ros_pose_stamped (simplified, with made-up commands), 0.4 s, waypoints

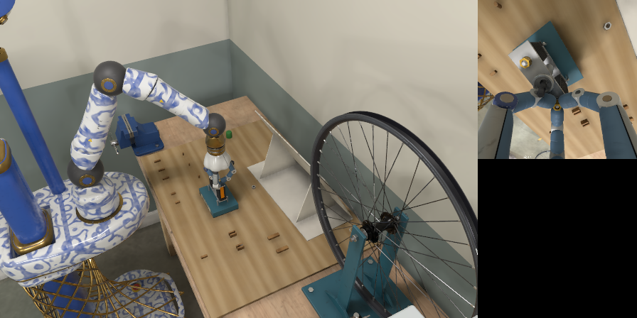R 460 -128 133, -1 0 -100, 45 -89 0, 6, tips 0 -11 132, 10 5 132, -9 5 132. Base. Camera 127 -1099 1140, 29 69 -66, 90 -42 -4
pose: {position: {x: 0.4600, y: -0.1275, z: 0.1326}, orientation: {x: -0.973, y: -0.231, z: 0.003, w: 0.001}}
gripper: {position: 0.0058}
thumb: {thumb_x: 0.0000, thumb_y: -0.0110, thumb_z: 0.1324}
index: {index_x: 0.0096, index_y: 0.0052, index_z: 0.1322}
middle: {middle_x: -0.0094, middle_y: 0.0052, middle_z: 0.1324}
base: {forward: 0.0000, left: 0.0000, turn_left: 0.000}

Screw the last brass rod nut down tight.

pose: {position: {x: 0.4602, y: -0.1285, z: 0.1331}, orientation: {x: -0.943, y: -0.334, z: 0.003, w: 0.001}}
gripper: {position: 0.0062}
thumb: {thumb_x: 0.0000, thumb_y: -0.0120, thumb_z: 0.1324}
index: {index_x: 0.0107, index_y: 0.0052, index_z: 0.1324}
middle: {middle_x: -0.0105, middle_y: 0.0052, middle_z: 0.1326}
base: {forward: 0.0000, left: 0.0001, turn_left: 0.000}
